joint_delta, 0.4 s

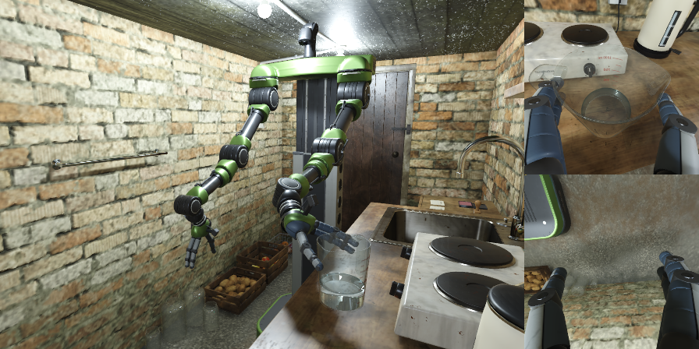R joints 0 41 30 0 -111 0, 601 -221 803, 0 0 -100, 100 0 0, 126, tips 0 -75 146, 12 74 147, -12 74 147. L joints -3 49 32 111 35 6, 843 368 1021, 23 87 -45, 97 -25 0, 126, tips 0 75 145, 12 -74 146, -12 -74 147. Torso joints 689. Camera 1546 558 1326, -87 -47 -16, -47 88 -1

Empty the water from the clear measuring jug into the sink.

R500500499500500500500 L511513462472480533500t500500500i500500500m500500500
